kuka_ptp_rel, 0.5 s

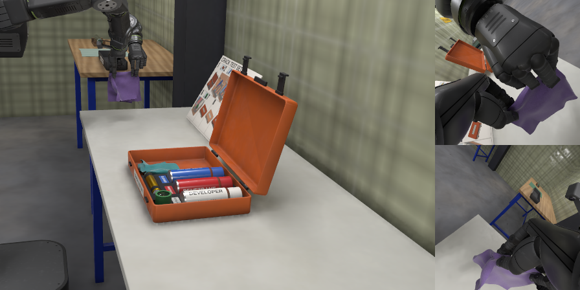R joints 107 17 -125 103 -55 22 146, 430 60 196, 0 2 -100, -4 100 2, 0, tips 12 26 105, 20 36 104, 5 39 105, -9 36 47, -18 35 43. L joints 106 32 -127 93 -39 34 119, 511 64 196, 0 -2 -100, -5 100 -2, 0, tips 13 -27 105, 20 -39 105, 5 -39 106, -9 -36 47, -18 -35 43. Torso joints 808. Base. Camera 180 -1958 607, 31 90 -32, 95 -31 5

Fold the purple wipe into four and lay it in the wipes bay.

R: PTP_REL {A1 0.23, A2 0.00, A3 -0.04, A4 0.19, A5 0.06, A6 -0.05, A7 0.12}
L: PTP_REL {A1 0.09, A2 -0.03, A3 0.01, A4 0.05, A5 -0.01, A6 0.01, A7 0.10}
